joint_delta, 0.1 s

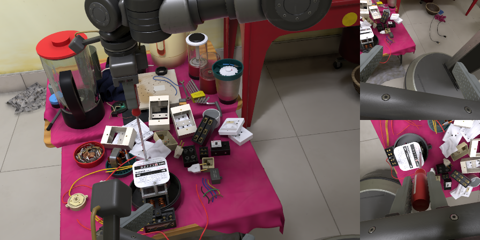R joints 11 2 13 78 22 -89 142, 459 -379 293, 0 0 -100, 5 -100 0, 23. L joints 59 28 -103 84 -37 33 -154, 369 45 428, -45 -74 -49, -87 50 5, 110. Torso joints 772. Camera 371 296 808, -1 -75 -66, -99 8 -9

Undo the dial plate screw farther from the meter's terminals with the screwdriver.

R501499501495500503499477
